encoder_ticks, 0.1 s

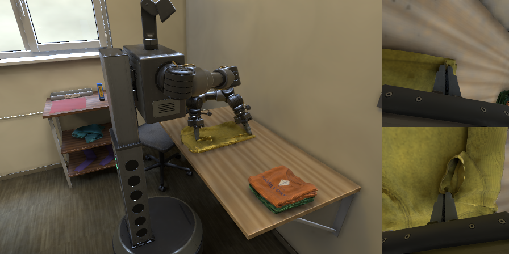R joints 81 -23 -118 98 -75 -6 30, 295 51 26, 0 -17 -98, 4 -98 17, 3. L joints 42 0 -32 65 -66 -50 -74, 608 -25 25, 26 -45 -85, 4 -88 48, 3. Torso joints 721. Base. Camera -239 -1057 723, 36 81 -45, 91 -41 -1
2975,1782,709,3165,1189,1981,2391,3,2531,2053,1685,2784,1296,1484,1208,3,721,0,0,2048

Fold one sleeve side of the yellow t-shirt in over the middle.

2975,1780,708,3165,1190,1981,2392,34,2532,2053,1686,2785,1294,1483,1210,34,721,0,0,2048
